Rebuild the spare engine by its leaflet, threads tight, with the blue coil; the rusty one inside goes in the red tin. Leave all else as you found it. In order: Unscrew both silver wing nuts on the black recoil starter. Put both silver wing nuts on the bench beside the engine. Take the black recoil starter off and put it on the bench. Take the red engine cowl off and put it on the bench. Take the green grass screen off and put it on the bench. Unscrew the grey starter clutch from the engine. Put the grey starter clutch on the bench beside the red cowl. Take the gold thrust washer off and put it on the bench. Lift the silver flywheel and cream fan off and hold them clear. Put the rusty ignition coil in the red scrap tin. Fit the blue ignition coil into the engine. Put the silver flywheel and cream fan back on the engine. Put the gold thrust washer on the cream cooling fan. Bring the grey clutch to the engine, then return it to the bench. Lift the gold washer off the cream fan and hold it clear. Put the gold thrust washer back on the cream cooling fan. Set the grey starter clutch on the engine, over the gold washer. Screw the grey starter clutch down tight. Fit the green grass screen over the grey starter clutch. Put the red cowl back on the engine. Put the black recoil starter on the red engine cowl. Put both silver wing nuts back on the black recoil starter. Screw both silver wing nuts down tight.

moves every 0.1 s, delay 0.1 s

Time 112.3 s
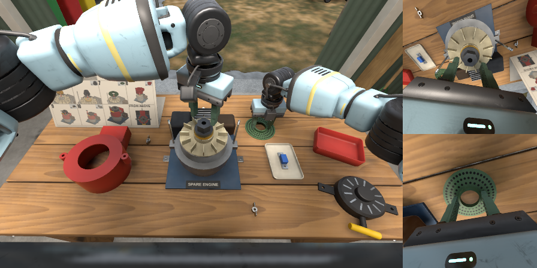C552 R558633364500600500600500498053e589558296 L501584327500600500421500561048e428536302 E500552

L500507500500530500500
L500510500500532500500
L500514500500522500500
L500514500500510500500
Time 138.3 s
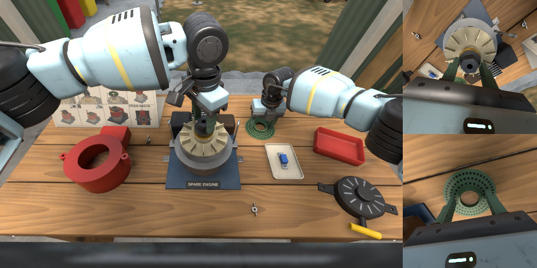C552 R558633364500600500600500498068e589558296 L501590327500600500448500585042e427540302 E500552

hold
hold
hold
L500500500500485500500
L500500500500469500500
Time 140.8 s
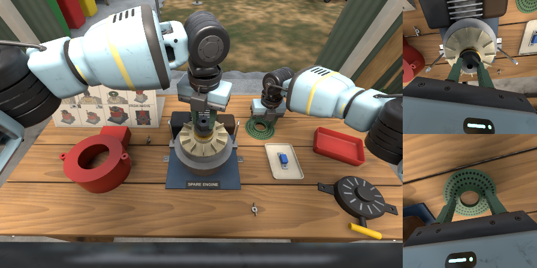C552 R558633364500600500600500498068e589558296 L501589327499600500599501484034e428539302 E500552

L500499500500458499500
L500498500500473500500
L500497500500487500500
hold
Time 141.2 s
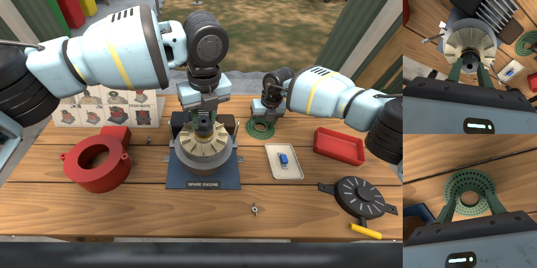C552 R558633364500600500600500498068e589558296 L501589327500600500593500537034e427539302 E500552

L500498500500499500500
hold
hold
hold
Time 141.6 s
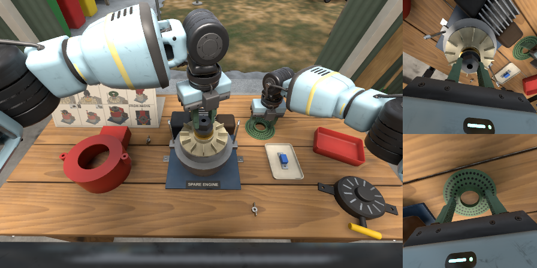C552 R558633364500600500600500498068e589558296 L501589327500600500592500539034e427539302 E500552

R500495500 L500493499
R499487499500500500503 L500485499
R497472498 L496479495500499500500
R494459496 L489479489500498500500e488488498
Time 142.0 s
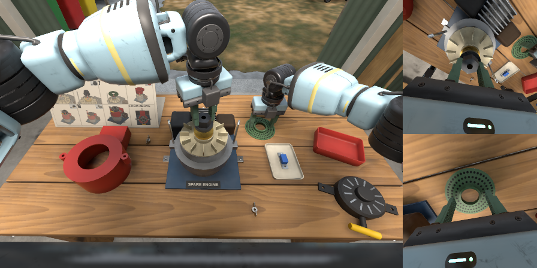C552 R558630363500600500600500498071e589556296 L501584326500600500592500539034e427538302 E500552

R489448493 L477490479500495500500e472491495
R485443490 L468504470500493500500
R483441490 L462516465500492500500
R482443490 L460523463499491500500
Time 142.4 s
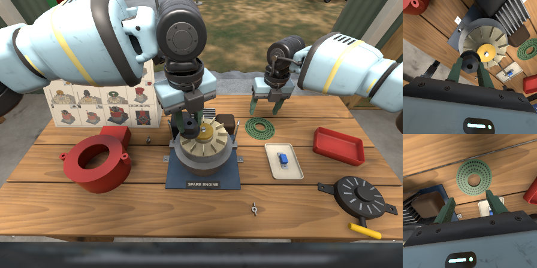C552 R552604360500600501600500498071e594543295 L488584315500600501588499548034e412536299 E500552

R480447487 L462530465499491500500
R474454484 L465537467499492501500
R465470478 L469542470500492501500
R456483473 L470544472500493500500
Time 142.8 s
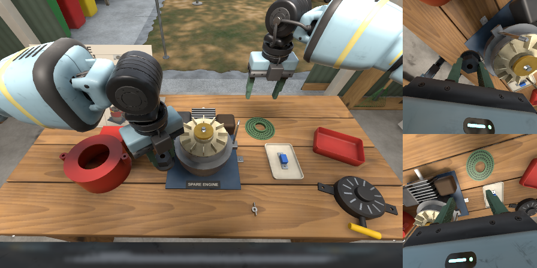C552 R540584352500600501600500498071e593533296 L473599300500600500581500559034e395545292 E500552

R450492469e483491505 L471545473499493500500e471522480
R448495468 L472545474500494500500e473521478
R448496467 L475544477500495500500e478521479
R448497468 L480541481500495500500
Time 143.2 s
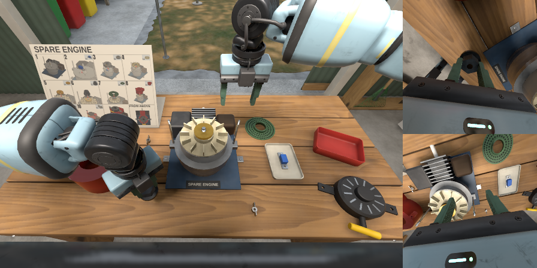C552 R518581339500600500600500498071e584530298 L461619289501600500575499566034e383555283 E500552

R453501471 L487534488
R460504475 L494526494500499500500
R474508483 L498517499
R487511492 L500510500
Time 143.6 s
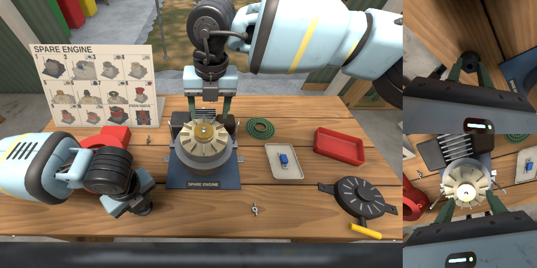C552 R501583328500600500600500498071e573530301 L457631285501600500573500568034e381562279 E500552

R496508497 L501505500
R499504499
hold
hold
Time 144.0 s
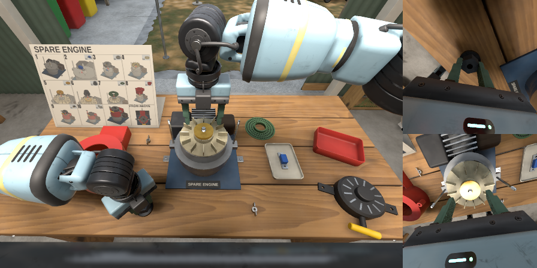C552 R500585327500600500600500498071e572531301 L457632286500600500573500568034e381562279 E500552

hold
L500499500
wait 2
R500500500
R500502500 L500500500500500500514
R501507500
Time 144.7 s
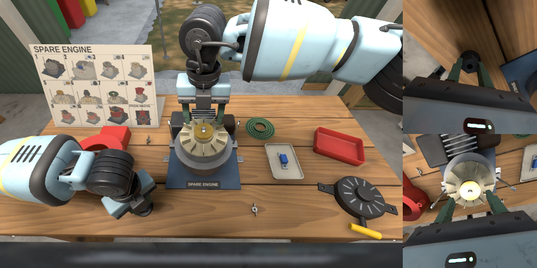C552 R500585327500600500600500498071e572532301 L457632286501600500573499568041e381562279 E500552

R501512500
R501517500
R500518500
R500516500
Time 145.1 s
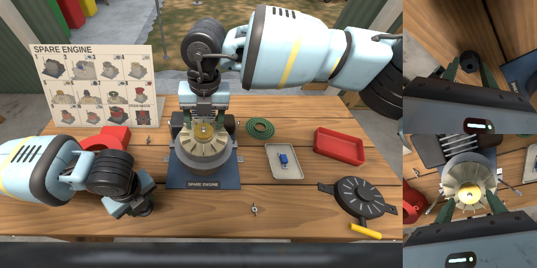C552 R500592327500600500600500498071e573535301 L457632286501600500573499568048e381562279 E500552

R500512500
R500507500
hold
hold
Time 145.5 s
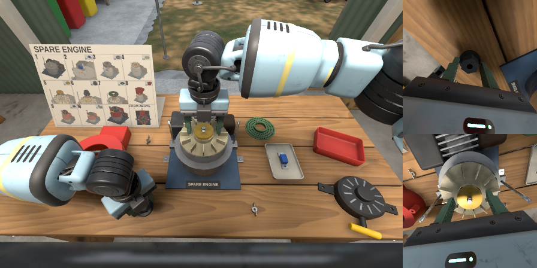C552 R500595327500600500600500498071e573537301 L457632286501600500573499568048e381562279 E500552

R500500500500500500468
hold
hold
hold
hold
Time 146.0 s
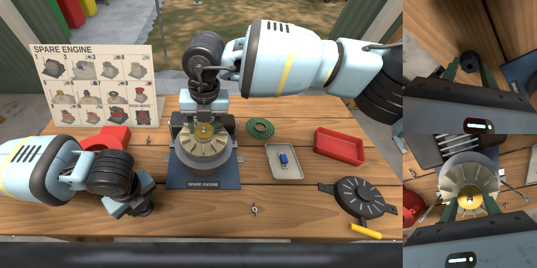C552 R500595327500600500600500498055e573537301 L457632286501600500573499568048e381562279 E500552

hold
R500498500
R500495500 L500499500
R499490500 L500495500
R500486500 L501489500
R500480500 L504477503500501500500
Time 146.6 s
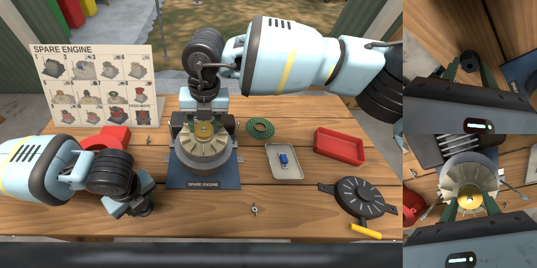C552 R500593327500600500600500498055e573536301 L457631286501600500573500568048e381562279 E500552

R502476499 L509466507500503500505
R509478495 L516460515500506500500
R520485489 L522458521500508500500e520476521
R532497482 L527457524500509500500e525474523
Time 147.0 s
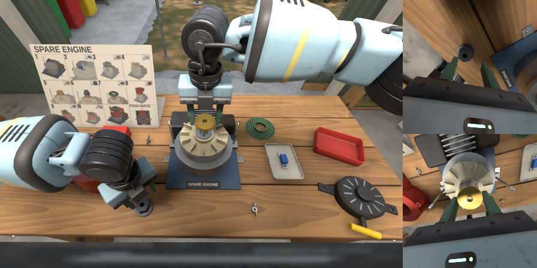C552 R503584326500600500600500498055e578531300 L462615290501600500577499563053e386553285 E500552

R542509476 L529457525500509500500e529475522
R547518474 L530459527499510500500
R547522474 L531461529500511500500
R545526474e546513479 L533468532500512500500
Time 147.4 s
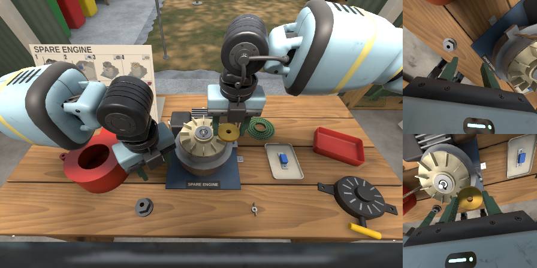C552 R521588316500600500600500498055e598534294 L475597302501600500586500551053e399543294 E500552

R543529474e542512477 L536474534500512500500
R542532475e541514474 L539479536500513500500
R541534477e538516472 L540484536501513500500
R540535477 L535492532501512500500
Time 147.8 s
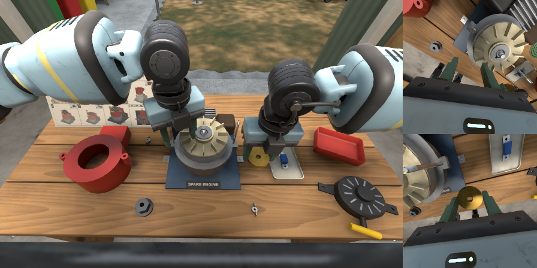C552 R538600306500600500600500498055e612539285 L489587315500600499593500537053e413539299 E500552

R540535476 L527500526500510500500
R540535476 L516506517500506499500
R539535477 L507510508501502499500
R534534480 L501508502
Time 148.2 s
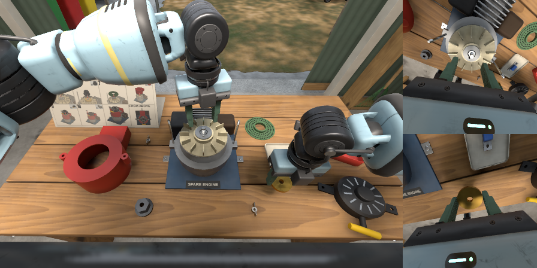C552 R557618294500600500600500498055e629548267 L501587326500600499597500522053e427539302 E500552

R526533484 L500503500
R516529491
R507523496e501505497
R502516499
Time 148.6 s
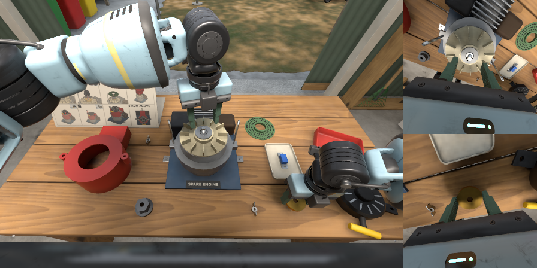C552 R567631289500600500600500498055e634552260 L501588327501600500597500522053e427539302 E500552

R500509500
R500505500
hold
hold
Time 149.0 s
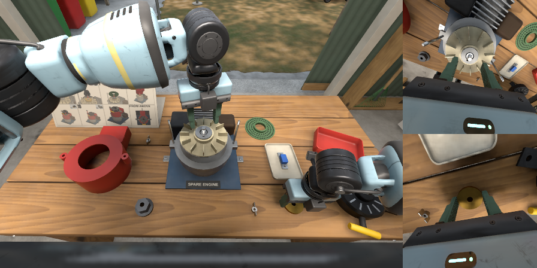C552 R567635289500600500600500498055e633553260 L501588327501600500597499523053e427539302 E500552

hold
R500500500
hold
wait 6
R500500500500500500515 L500505500500500501500
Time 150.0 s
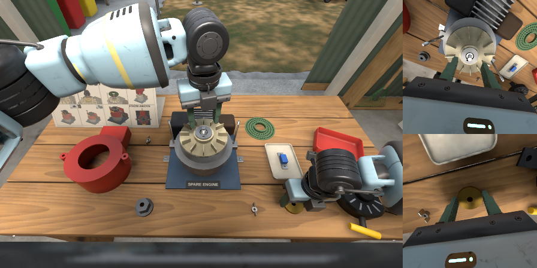C552 R567635289500600500600500498055e633553260 L501588327501600500597499523053e427539302 E500552

L500511500
L500517501
L499520501
L499519501
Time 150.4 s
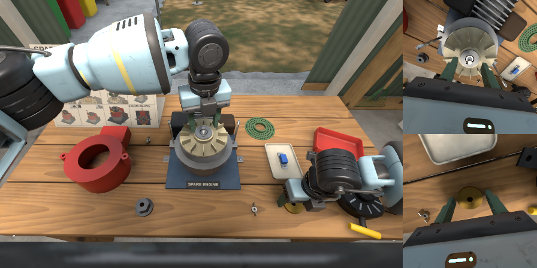C552 R567635289500600500600500498070e633553260 L501593327500600500597500523053e428541302 E500552

L500515500
L500510500
L501506500
L500505500
